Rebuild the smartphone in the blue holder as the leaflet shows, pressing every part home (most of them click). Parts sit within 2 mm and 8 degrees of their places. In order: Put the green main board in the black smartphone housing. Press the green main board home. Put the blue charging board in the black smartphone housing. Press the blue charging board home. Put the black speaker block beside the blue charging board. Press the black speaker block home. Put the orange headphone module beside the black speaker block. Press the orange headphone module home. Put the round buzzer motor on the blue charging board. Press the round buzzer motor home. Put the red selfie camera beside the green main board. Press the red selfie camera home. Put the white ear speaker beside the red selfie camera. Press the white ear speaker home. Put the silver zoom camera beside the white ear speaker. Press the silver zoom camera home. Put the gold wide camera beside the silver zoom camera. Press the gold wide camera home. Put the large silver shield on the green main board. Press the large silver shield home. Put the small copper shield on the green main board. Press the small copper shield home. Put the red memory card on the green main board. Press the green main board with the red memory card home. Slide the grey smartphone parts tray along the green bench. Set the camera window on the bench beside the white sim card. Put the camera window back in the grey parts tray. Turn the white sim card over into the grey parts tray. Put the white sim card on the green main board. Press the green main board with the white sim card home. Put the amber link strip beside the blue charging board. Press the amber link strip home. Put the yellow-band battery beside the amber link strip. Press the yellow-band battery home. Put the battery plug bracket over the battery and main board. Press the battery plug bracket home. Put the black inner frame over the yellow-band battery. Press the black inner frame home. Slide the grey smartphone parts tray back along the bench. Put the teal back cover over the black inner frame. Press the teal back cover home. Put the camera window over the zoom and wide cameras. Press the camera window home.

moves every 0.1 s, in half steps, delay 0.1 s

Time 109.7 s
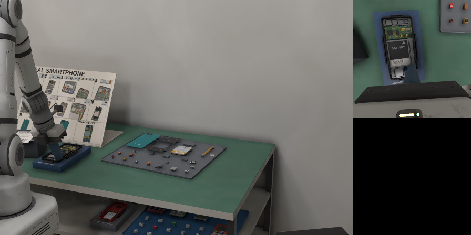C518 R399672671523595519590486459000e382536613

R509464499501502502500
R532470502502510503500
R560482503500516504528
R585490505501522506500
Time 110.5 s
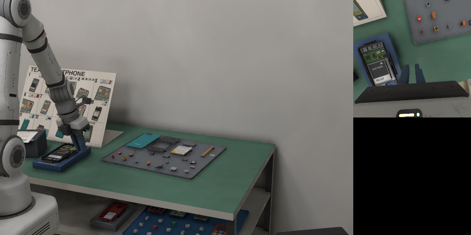C518 R422665672520597515580493440019e390535609

R606500501500530504500
R607500503502530503500
R605500504502530503500
R605500504500528504500
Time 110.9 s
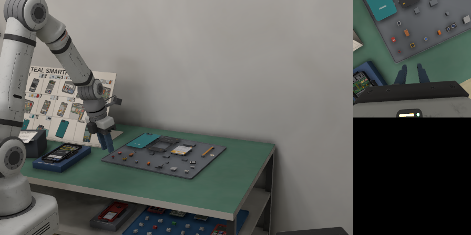C518 R445665672519597512565497424028e400538613

R605500504500528504500
R605500504500530504500
R605500504499530503500
R607500503499530503500
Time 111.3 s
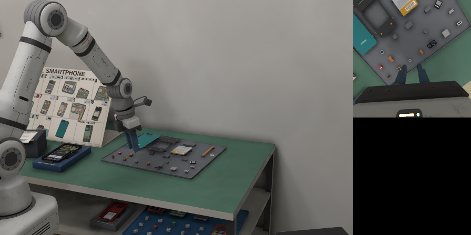C518 R471665673517598508544500410028e416545619

R607500503501530502500
R604500502501530502500
R604500502499530503500
R605502504499530503500
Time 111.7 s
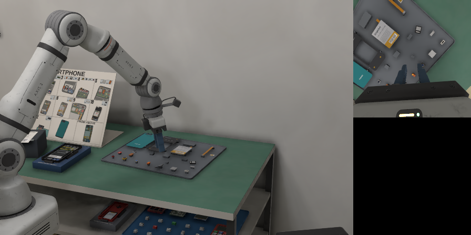C518 R494665674515599504523501403028e429554622

R603504503501528502500
R588510503500524500500
R569518502500520500500
R539530502500512500500
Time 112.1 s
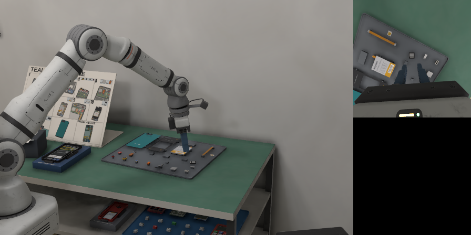C518 R514666674514599501503501400028e441566626

R516536500
R503530501
R500520500
hold
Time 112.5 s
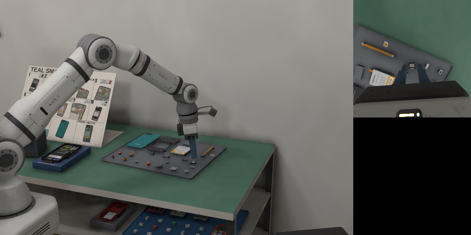C518 R518673674514599501500501400028e444569627

R500502500
hold
hold
hold
hold
